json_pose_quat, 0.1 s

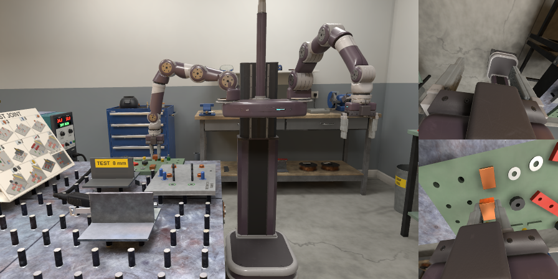R 39 -598 82, -1 -2 -100, 1 -100 2, 28. L 509 283 279, 0 0 -100, 0 -100 0, 94. Base. Camera 1580 -249 481, -98 -3 -19, -3 100 -2
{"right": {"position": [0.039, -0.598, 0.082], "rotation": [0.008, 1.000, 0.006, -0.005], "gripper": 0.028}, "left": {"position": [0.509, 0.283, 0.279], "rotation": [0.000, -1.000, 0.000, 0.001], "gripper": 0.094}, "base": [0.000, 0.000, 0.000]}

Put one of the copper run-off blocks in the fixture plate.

{"right": {"position": [0.087, -0.583, 0.098], "rotation": [0.007, 1.000, 0.007, -0.004], "gripper": 0.016}, "left": {"rotation": [-0.001, -1.000, 0.000, 0.001]}}
